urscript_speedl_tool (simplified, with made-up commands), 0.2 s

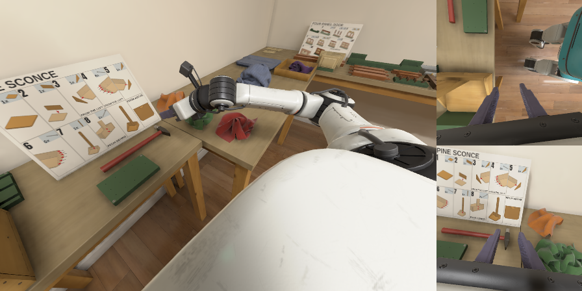R -175 288 460, -72 50 48, 57 2 82, 45. L -318 211 -32, 0 100 0, 90 0 -43, 52. Base. Head -45 45. Camera 422, 0 71 71, 100 0 0

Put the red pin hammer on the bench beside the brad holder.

halt
